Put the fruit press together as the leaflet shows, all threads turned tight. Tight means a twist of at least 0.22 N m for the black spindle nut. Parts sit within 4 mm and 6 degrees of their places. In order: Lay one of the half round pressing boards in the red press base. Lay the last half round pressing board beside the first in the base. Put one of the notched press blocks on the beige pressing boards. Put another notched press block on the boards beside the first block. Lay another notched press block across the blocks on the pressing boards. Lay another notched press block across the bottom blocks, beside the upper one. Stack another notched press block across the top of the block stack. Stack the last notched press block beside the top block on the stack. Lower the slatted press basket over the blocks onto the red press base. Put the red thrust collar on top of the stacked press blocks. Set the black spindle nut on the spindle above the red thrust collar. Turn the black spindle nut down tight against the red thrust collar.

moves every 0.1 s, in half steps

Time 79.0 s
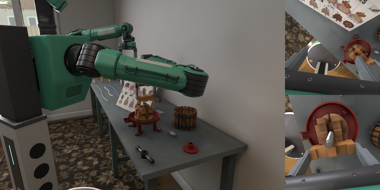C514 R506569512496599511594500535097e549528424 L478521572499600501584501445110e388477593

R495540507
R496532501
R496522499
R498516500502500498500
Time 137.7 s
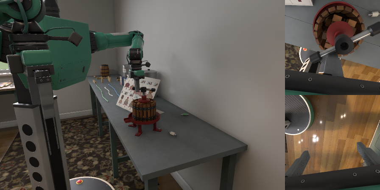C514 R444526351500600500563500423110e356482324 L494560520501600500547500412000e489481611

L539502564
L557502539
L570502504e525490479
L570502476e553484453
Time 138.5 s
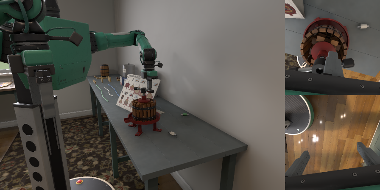C514 R445526351500600500563500423110e356482324 L512561517500600501548501412000e495480604

L438502465
L425504491
L428504522
L445502546
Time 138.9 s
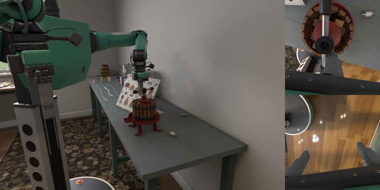C514 R444526351500600500563500423110e356482324 L497562511501600501547500412000e497481602

L471502571
L498502581e438502562
L528502571e451496543
L550502546e477500521
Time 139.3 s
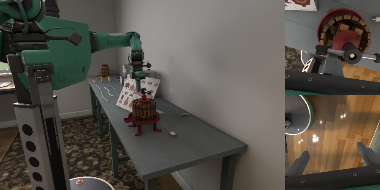C514 R444525351500600500563500423110e356482323 L496562526501600500547500412000e484482616

L569502514e514496488
L574504489e542494464
L560502462e561488444
L532502444
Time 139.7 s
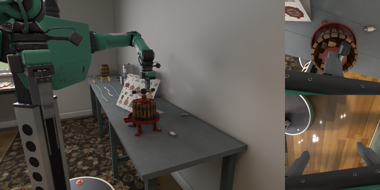C514 R444526351500600500563500423110e356482323 L509563525500600501548500412000e488481612

L502502432
L474502431
L446504452
L431504478
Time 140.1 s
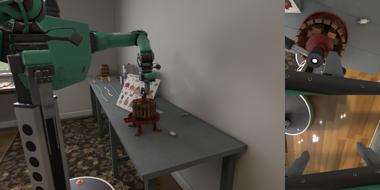C514 R445526351500600500563500423110e356482324 L508563511501600501548501412000e498480600

L428502510e500502500
Re508500497 L434502537e481502521
L456502552e468504540
L476502555e463506543
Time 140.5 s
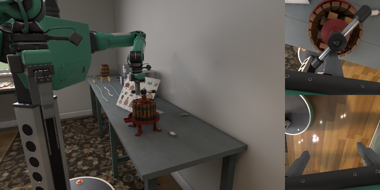C514 R444526351500600500563500423110e356482324 L494564516501600500547500412000e494481606

L494504552e467502534
L506502543e472500528
L508500527
hold
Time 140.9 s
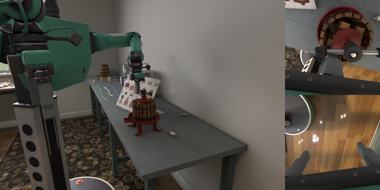C514 R444526351500600500563500423110e356483323 L494564524501600500548500412000e486482614

hold
hold
L506500513
L515500522
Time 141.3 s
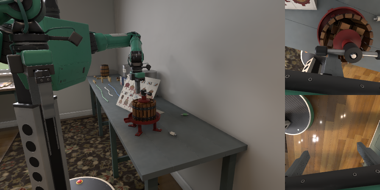C514 R444526351500600500563500423110e356483323 L494564524501600501547500412000e485482615

L528500526
L543502523
L560502505
L567502484
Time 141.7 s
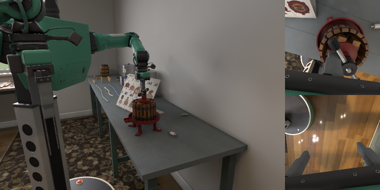C514 R444526351500600500563500423110e356483323 L504564528500600501548500412000e483482616

L558502462e561486444
L534502446e566484433
L503502436
L475504434
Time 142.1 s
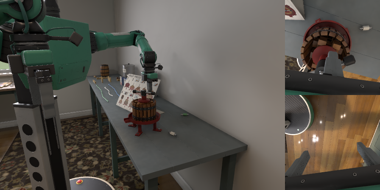C514 R445526351500600500563500423110e356482324 L512565517500600501548501412000e495480605

L453502449
L437502473
L431502504
L431504528
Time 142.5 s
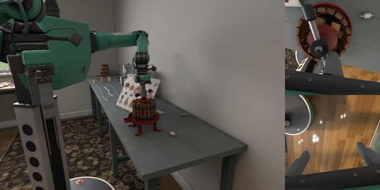C514 R445526351500600500563500423110e356482324 L502565510501600501547500412000e499481600

L449504543
L468504550e471500532
L489502549
L500502544
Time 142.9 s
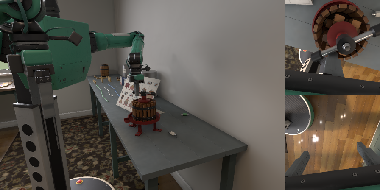C514 R444526351500600500563500423110e356482324 L493566519501600500547500412000e491482609

L507500537
L512500530
L511500522
L508500513
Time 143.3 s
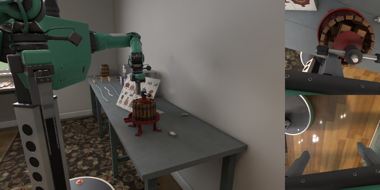C514 R444526351500600500563500423110e356482324 L495566525501600500547500412000e485483615

L506500511
L505500509
L503500507
L505502507
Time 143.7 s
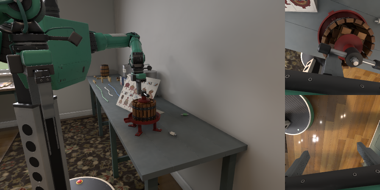C514 R444526351500600500563500423110e356482324 L496566526500600500547500412000e484483616

hold
hold
L496492497
L489480490
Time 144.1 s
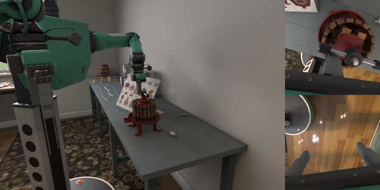C514 R444526351500600500563500423110e356482323 L496565526500600500547500412000e484483616

L487462490
L491448495
L494444499e505472491
L494454501
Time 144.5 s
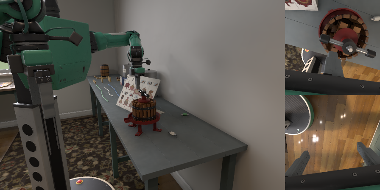C514 R444526351500600500563500423110e356482324 L494556524501600501548500412000e484479616

L498474502
hold
hold
hold
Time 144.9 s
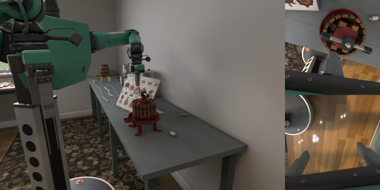C514 R444526351500600500563500423110e356482324 L494552524501600501548500412000e483478616

L503490482500500500540
L510476459500500500540
L518466436500500500540
L520462420498500500540
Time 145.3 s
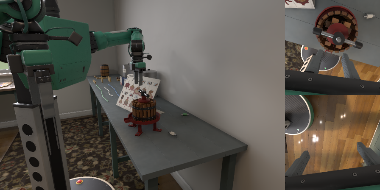C514 R444526351500600500563500423110e356482324 L496549518501600501548500412044e491474608

L524464408498500500528e576462398
L524470403e573466389
L525478401e565474388
L524484405e554482393
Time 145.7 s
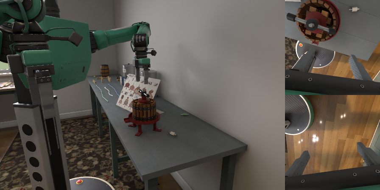C514 R444526351500600500563500423110e356482324 L501542497501600501548500412080e505467587

L520490420e542490407
L518498436498500502500e531498424
L513508453
L509514465
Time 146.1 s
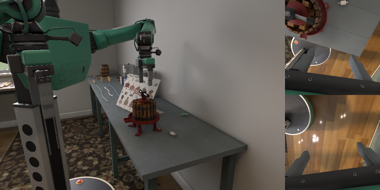C514 R444526351500600500563500423110e356482324 L506541479500600500548500412080e511466572

L505510481
hold
hold
hold
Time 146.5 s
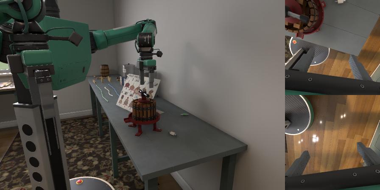C514 R444526351500600500563500423110e356482324 L507542476500600500548500412080e513467569

hold
hold
hold
hold
